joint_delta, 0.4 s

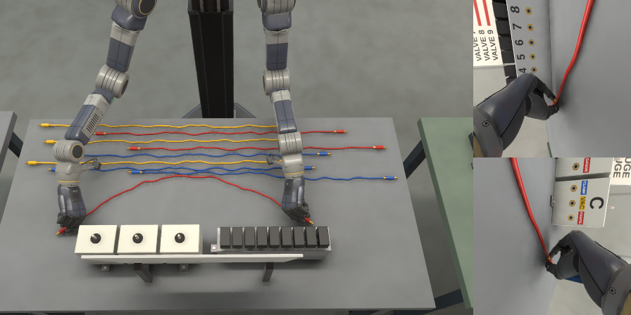R joints 41 38 -29 59 38 -37 -83, 675 -436 16, 50 -53 -68, 76 65 4, 1, tips 14 36 123, 16 59 125, 7 44 64, -10 43 57, -22 41 52. L joints 11 23 -7 77 -4 -41 -51, 650 298 16, 44 59 -68, -83 56 -5, 1, tips 14 -35 125, 16 -58 126, 7 -44 65, -10 -41 58, -21 -40 53. Torso joints 607. Base. Camera 1076 81 1202, -47 1 -88, 1 100 0

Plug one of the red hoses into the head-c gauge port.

R500498499504494500502499t500504499i501495499m500500500r500500500l501499500 L500498498504502500495499t501492498i501508498m500500500r500500500l500500500 B500500500
